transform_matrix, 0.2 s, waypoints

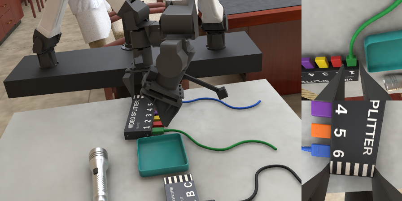R 313 45 20, 16 -1 -99, -10 -100 -1, 70. L 496 103 46, -3 -50 -87, 100 -4 -1, 26. Camera 1270 110 513, -88 -5 -47, 1 99 -11
right matrix: 0.982 -0.098 0.159 0.313 -0.098 -0.995 -0.007 0.045 0.159 -0.009 -0.987 0.020; gripper: 0.070
left matrix: 0.032 0.999 -0.025 0.496 0.866 -0.040 -0.499 0.103 -0.500 -0.006 -0.866 0.046; gripper: 0.026

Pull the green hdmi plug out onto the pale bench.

right matrix: 0.985 -0.068 0.159 0.316 -0.068 -0.998 -0.003 0.043 0.159 -0.008 -0.987 0.020; gripper: 0.060
left matrix: 0.039 0.999 -0.028 0.497 0.865 -0.048 -0.499 0.100 -0.500 -0.005 -0.866 0.045
